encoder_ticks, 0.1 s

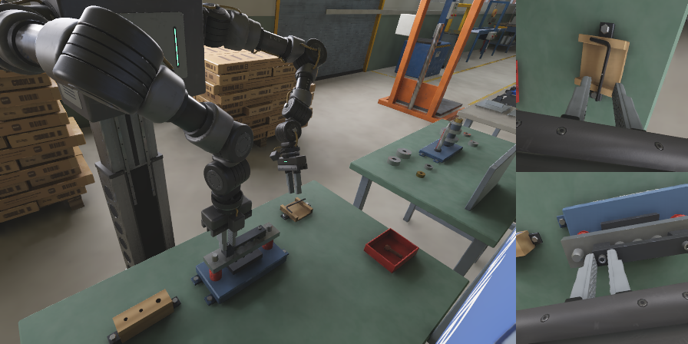R joints 97 0 -132 96 -48 3 -168, 477 -62 131, 0 0 -100, 13 99 0, 16. L joints 65 62 -119 117 -9 -35 -172, 426 318 63, 45 -25 -86, -84 22 -50, 30. Torso joints 882. Base. Camera 828 -402 670, -52 65 -55, 75 66 6
3150,2049,546,3143,1507,2078,134,16,2790,2756,692,3377,1945,1654,90,30,882,0,0,2048

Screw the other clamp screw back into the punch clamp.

3147,2051,553,3141,1500,2076,170,16,2790,2756,692,3377,1945,1654,90,30,882,0,0,2048
